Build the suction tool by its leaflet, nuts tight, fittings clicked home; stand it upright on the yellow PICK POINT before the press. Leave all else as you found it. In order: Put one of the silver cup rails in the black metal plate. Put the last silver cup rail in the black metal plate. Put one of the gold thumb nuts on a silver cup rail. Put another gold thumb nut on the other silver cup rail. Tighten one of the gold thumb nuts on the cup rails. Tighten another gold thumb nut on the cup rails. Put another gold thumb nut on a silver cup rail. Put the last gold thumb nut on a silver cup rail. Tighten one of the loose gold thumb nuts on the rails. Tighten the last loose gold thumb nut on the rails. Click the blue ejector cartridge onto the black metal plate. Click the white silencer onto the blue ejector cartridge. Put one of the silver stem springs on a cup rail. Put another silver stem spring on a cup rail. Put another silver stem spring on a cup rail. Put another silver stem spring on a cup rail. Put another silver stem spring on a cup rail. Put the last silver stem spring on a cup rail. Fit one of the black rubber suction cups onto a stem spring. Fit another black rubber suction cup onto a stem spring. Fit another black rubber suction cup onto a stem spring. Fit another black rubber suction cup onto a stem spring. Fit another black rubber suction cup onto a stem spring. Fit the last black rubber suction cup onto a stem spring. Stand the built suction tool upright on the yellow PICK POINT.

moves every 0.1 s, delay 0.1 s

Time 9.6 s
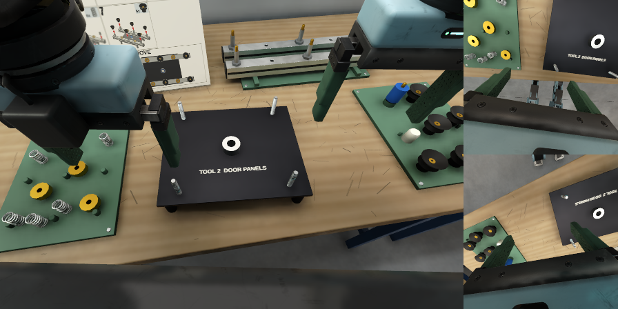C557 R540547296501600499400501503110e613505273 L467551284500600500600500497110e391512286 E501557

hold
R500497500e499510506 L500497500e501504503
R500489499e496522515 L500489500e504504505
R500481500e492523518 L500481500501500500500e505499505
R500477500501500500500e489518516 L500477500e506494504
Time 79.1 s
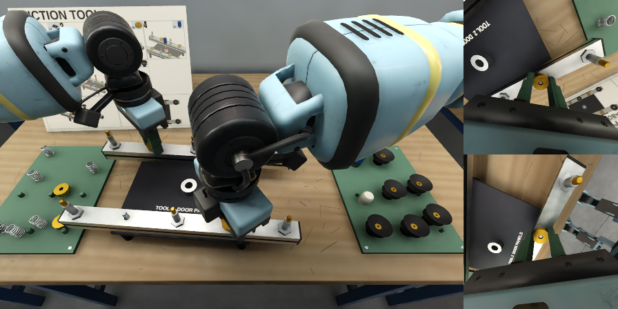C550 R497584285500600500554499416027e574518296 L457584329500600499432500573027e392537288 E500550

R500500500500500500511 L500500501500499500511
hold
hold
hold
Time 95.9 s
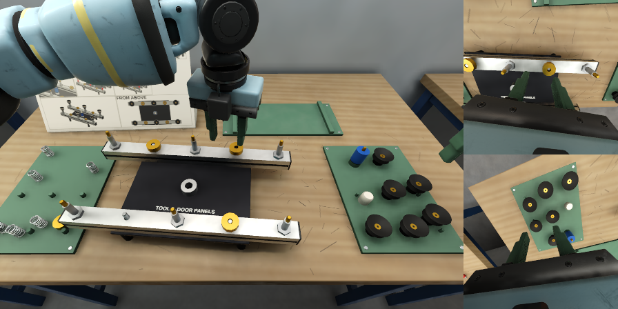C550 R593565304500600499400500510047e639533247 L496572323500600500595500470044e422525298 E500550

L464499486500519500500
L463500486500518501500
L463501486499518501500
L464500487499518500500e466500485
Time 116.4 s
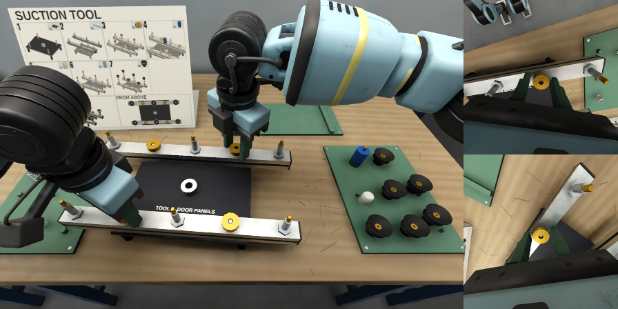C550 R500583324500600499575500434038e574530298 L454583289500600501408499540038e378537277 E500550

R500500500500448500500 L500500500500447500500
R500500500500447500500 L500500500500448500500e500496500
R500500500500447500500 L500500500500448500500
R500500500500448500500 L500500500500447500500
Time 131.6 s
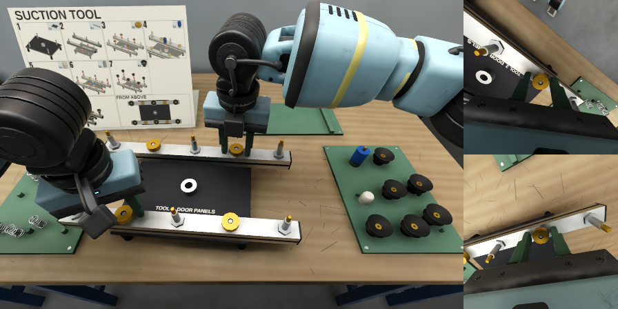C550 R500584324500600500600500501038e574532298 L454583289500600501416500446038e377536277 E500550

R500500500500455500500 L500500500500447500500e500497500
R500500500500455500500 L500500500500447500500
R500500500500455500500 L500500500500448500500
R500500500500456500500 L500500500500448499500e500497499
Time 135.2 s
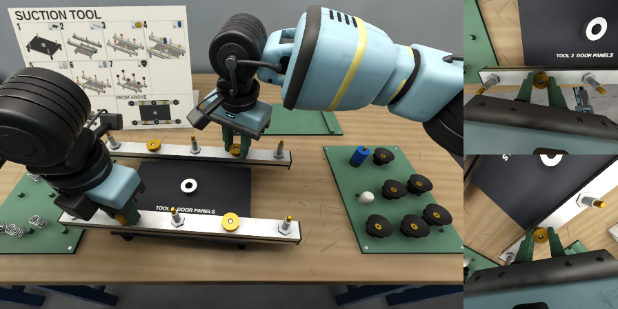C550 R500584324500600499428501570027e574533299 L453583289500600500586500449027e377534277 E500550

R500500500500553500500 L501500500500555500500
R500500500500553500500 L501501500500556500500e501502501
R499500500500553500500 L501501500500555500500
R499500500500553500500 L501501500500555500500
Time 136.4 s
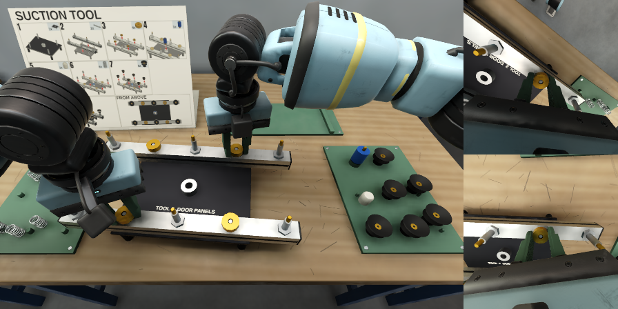C550 R500584324500600499599500510027e573532299 L454584290499600500403499476027e377537277 E500550

R500500501500532500500 L500501499500555500500
R500500501500531500500 L500501499500556500500e500501500
R500500501500531500500 L500500499500555500500
R500500501501532500500e502495499 L500500499500553500500
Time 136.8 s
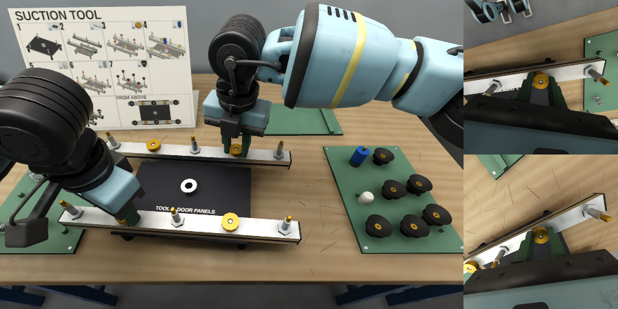C550 R500584324500600499593499462027e573531298 L454584290499600500417499555027e378538277 E500550

R500500500501532500500 L500500499500541500500
R500500500500530500500 L500500499500526500500
R500500500500520500500 L500500499500513500500
hold
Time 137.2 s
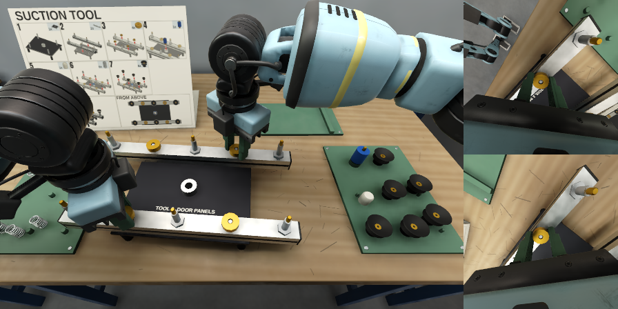C550 R500584325500600499565499424029e574530298 L454584289499600500464499593027e378539277 E500550

hold
hold
L500500499500500500511
hold
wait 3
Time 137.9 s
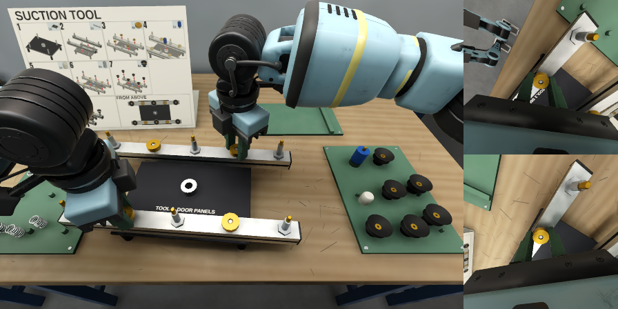C550 R500584324500600500563499422029e574530298 L454584289499600500466500594030e378539277 E500550

hold
L500500500500488500500
L500500500500468500500e500497500
L500500500500453500500
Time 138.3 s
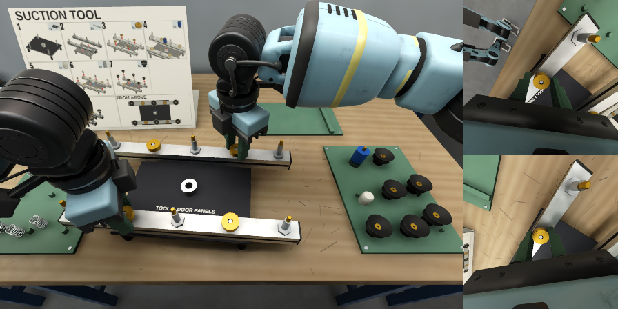C550 R500584324500600500563499422029e574530298 L454584289499600500459499591038e378539277 E500550

L500500501500448500500
L499500500500447500500e499497499
L500500500500447500500
L500500500500448500500
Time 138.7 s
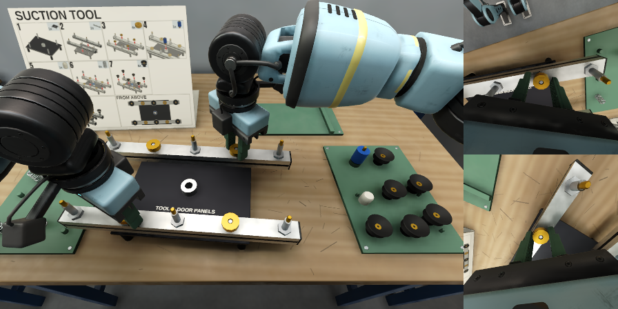C550 R500584324500600500563499422029e574530298 L454584289499600500405499531038e378538277 E500550

L500501500500448500500e500498500
L500500500500459500500
L500499500500480500500
hold
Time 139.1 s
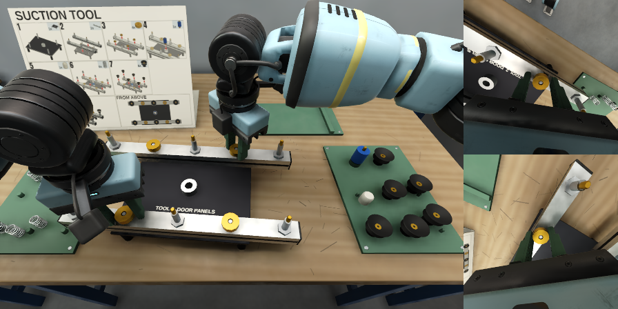C550 R500584324500600500563499422029e574530298 L454584289500600500405500470038e378537277 E500550

L500500500
hold
L500500500500500500462
hold
hold
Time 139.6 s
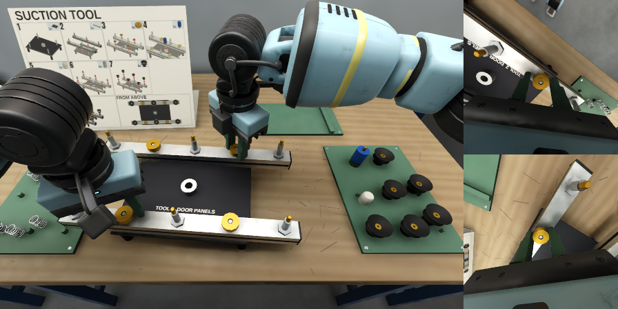C550 R500584324500600500563499422029e574530298 L454584289499600500406499466028e378537277 E500550

hold
L500500500500506500500
L500500500500516500500
L500500500500523500500
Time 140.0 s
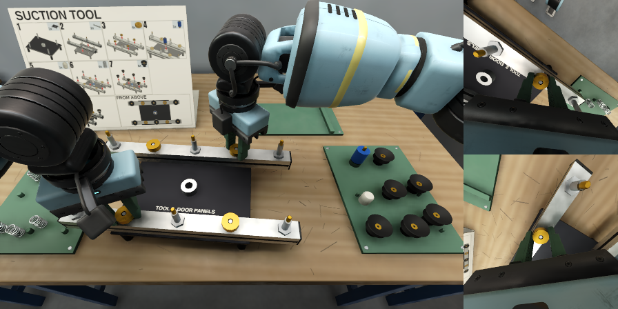C550 R500584324500600500563499422029e574530298 L454584289499600500405499469027e378537277 E500550

L500500500500526500500
L500500500500527500500
L500500500500527500500e500498500
L500500499500527500500
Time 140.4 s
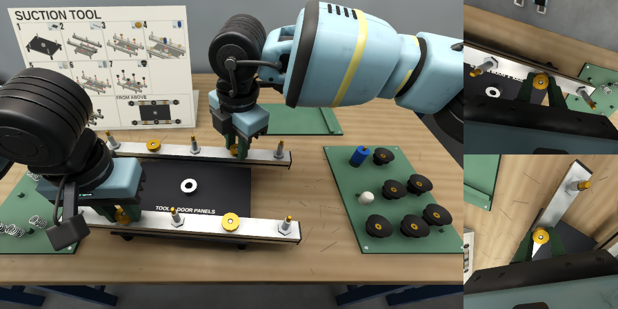C550 R500584324500600500563499422029e574530298 L454584289499600500400499502028e378538277 E500550

L500500499500527500500
L500500500500522500500
hold
hold
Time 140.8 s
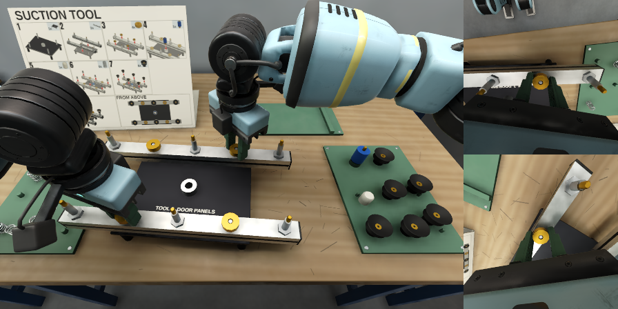C550 R500584324500600500563499422029e574530298 L453584289499600500407499537029e378538277 E500550

hold
R499500500500500500515 L501500500500501500515
hold
hold
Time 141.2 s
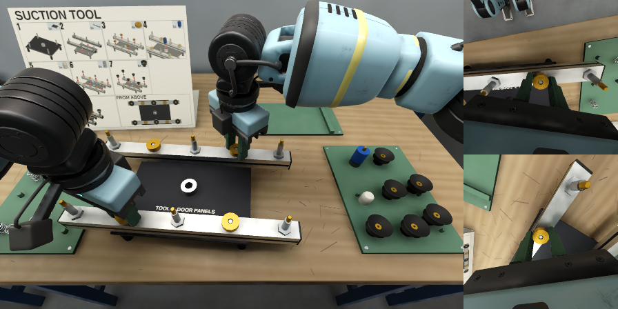C550 R500584324501600500563499422029e573530298 L454584289499600500408499539036e378538277 E500550

hold
R500494500 L499495500500499500489
R501484500 L499486500500498500500
R505474500 L498479501500494500500
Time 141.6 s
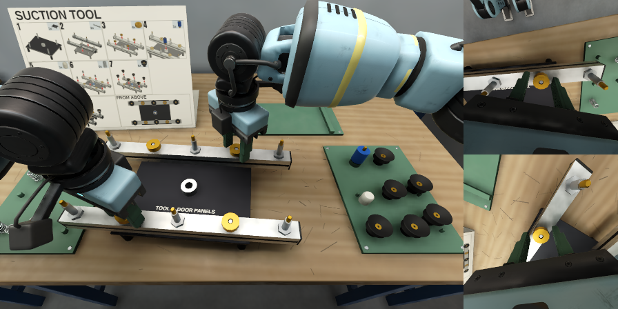C550 R500583324501600500563499422044e573529298 L454583289499600500408499539036e378537277 E500550

R514468501500499500503 L495478504500488499500
R527472503 L489482508500484500500
R540484504499499500500 L481487513500482500500
R548494505499499500500 L476492517500481500500e486495484
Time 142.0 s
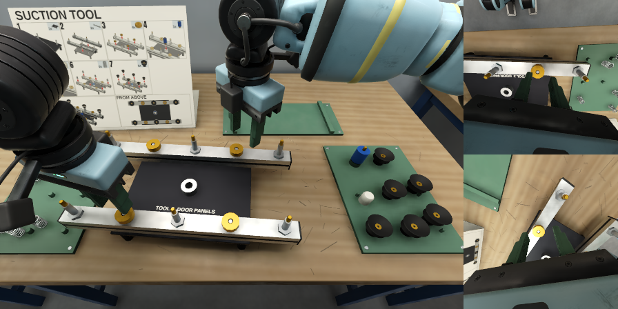C550 R506571325500600500563500423047e579524297 L451574291500600500403500525033e376533276 E500550

R550498505 L472497520500481500500e485496482
R550500504500499500500 L471499521500481500500
R550501504 L470500521500481500500
R550500505500499500500 L470501521500481501500
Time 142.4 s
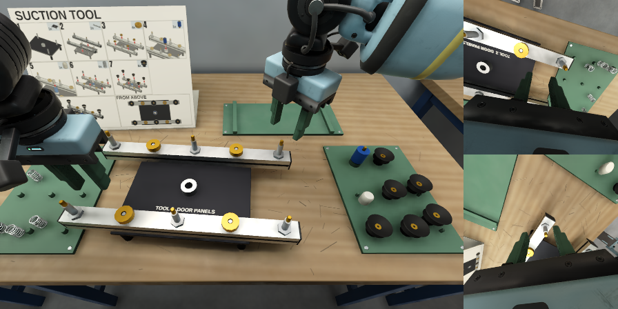C550 R527569327500600500564500424047e596525291 L440572299500600500400500496033e370532268 E500550

R551500505 L470501521500481501500
R551500504500499499500e532502479 L471500521500482500500
R550500505e527500480 L471500521501481500500
R550501505500499500500e526502479 L470500521501481501500
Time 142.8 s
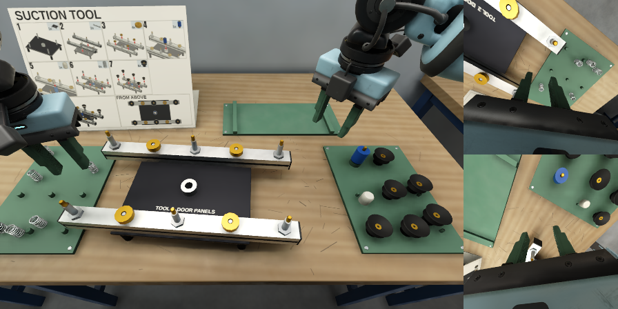C550 R549569329500600500566500424047e611526282 L427572308500600500405500468033e366533263 E500550

R550503505500499500500 L470500521500481500500
R543513504 L471500521500482500500
R530526503500499500500 L471500521500482500500
R516531502 L470500521500481501500
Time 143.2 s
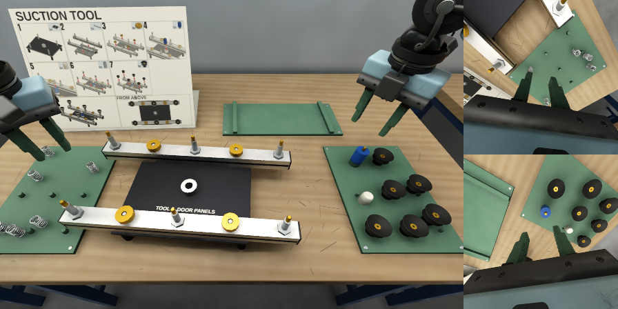C550 R570572331500600500566500425047e621529274 L414573318500600500418500443033e364534261 E500550

R506526501 L470500521500481501500
R501516500 L470500521501481500500
L470500521501481500500
L471500520500482501500
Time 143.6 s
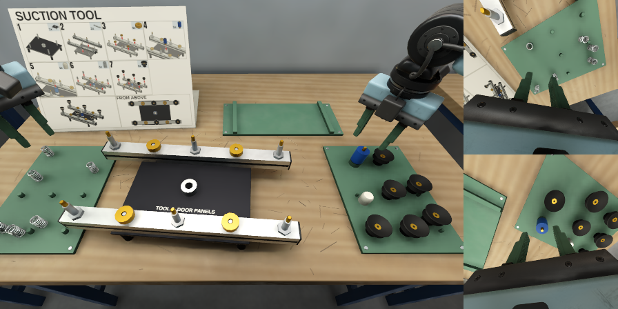C550 R574583332499600500567500426047e623534272 L401572327500600500437500422033e364534261 E500550

R500500500 L472501520500482501500e504496506
L474504519500481500500
L476508517501481500500
L482515513501481501500
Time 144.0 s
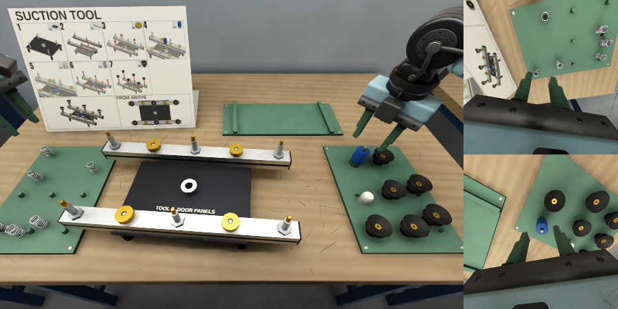C550 R574583332500600500567500426047e623534272 L389573336500600499462499408033e366534263 E500550

L488521509500481501500
L493527505500482500500
L497530502501483500500
L500527500501486500500
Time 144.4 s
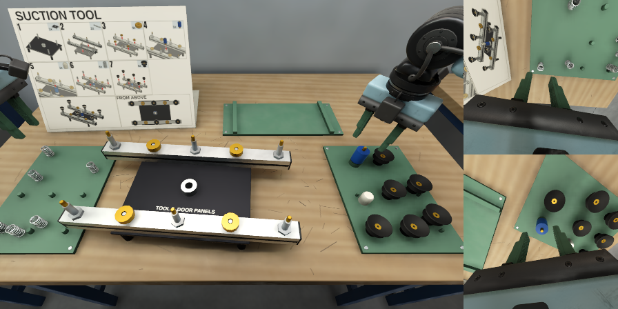C550 R574583332500600500567500426047e623534272 L384582340500600499489499401033e367537265 E500550

L500521499500489500500
L500512499500493500500
L500505500
hold
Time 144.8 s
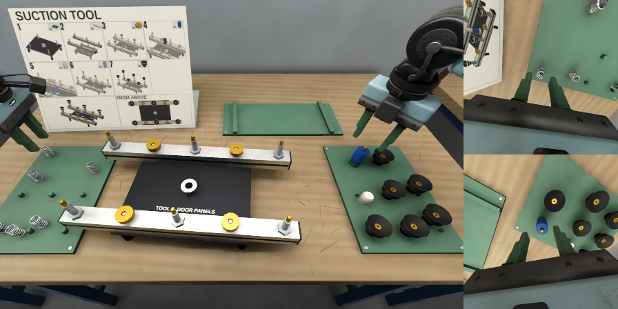C550 R574583332500600500567500426047e624534272 L384591340500600500506500400033e366540264 E500550

hold
R500507499
R499515497
R499520497
